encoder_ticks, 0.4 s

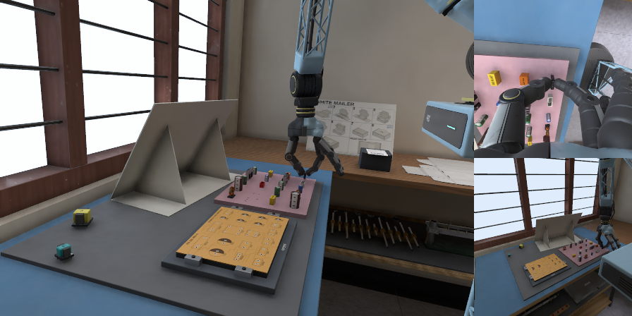R joints 3 42 -25 129 40 21 114, 472 -209 61, -10 -1 -99, -99 -8 10, 2, tips 0 -14 175, 30 110 168, 0 11 177, -30 110 168. Torso joints 597. Base. Camera 346 827 330, 33 -92 -23, -94 -35 6
2083,2526,1763,3517,2500,2292,3348,2,0,-14,175,30,110,168,0,11,177,-30,110,168,597,0,0,2048

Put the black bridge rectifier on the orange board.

2012,2442,1759,3560,2415,2308,3287,0,0,-10,174,30,99,174,0,5,175,-30,98,174,597,0,0,2048
